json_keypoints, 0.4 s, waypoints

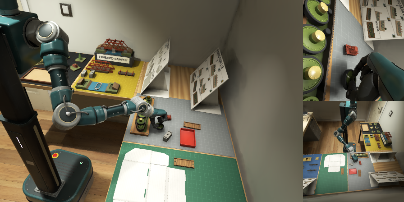R 125 -665 30, -14 -40 -91, 90 -44 5, 5, tips 18 31 106, 18 59 108, 7 44 66, -10 42 59, -22 41 54. Base. Camera -644 -726 826, 76 12 -63, 23 -97 9
{"arm": {"points": [142.5, -617.3, 139.0, 114.3, -659.2, 29.4, 136.7, -670.4, 30.8], "thumb": [17.8, 31.4, 106.4], "index": [18.2, 58.5, 108.1], "middle": [6.7, 44.4, 65.8], "ring": [-10.1, 42.1, 58.8], "little": [-21.8, 40.7, 53.6]}, "base": [0.0, 0.0, 0.000]}

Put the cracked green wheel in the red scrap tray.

{"arm": {"points": [136.3, -680.8, 179.3, 109.7, -722.8, 69.5, 129.8, -732.7, 70.7], "thumb": [17.7, 32.2, 105.6], "index": [18.7, 55.1, 106.3], "middle": [6.7, 44.5, 66.0], "ring": [-9.8, 42.0, 58.4], "little": [-21.5, 40.7, 53.8]}, "base": [-0.1, 0.0, -0.001]}
